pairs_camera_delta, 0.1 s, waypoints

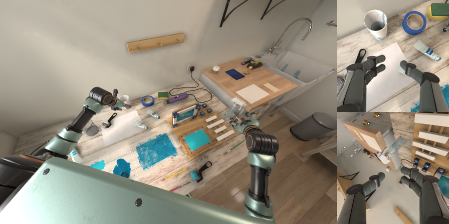R 387 26 604, 27 -36 90, -74 53 43, 34, tips 0 -26 146, 12 25 147, -12 25 147. L -297 -28 751, 6 19 98, 100 3 -7, 31, tips 0 24 145, 12 -24 146, -12 -24 146. Base. Head 14 52. Camera 726, 0 -62 -79

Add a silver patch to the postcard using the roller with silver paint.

R: position x=+0 y=+0 z=+0 rotation rx=-0.1 ry=+0.0 rz=+0.0 grip=+1 thumb thumb_x=+0 thumb_y=+0 thumb_z=-1 index index_x=+0 index_y=+0 index_z=+0 middle middle_x=+0 middle_y=+1 middle_z=-1 | L: position x=-50 y=+18 z=+24 rotation rx=-11.0 ry=+0.6 rz=+9.0 grip=+2 thumb thumb_x=+0 thumb_y=+2 thumb_z=+1 index index_x=+0 index_y=-1 index_z=+1 middle middle_x=+0 middle_y=-1 middle_z=+1 | base forward=+0 left=+0 turn_left=+0.0 | head pan=-0.4 tilt=+0.2
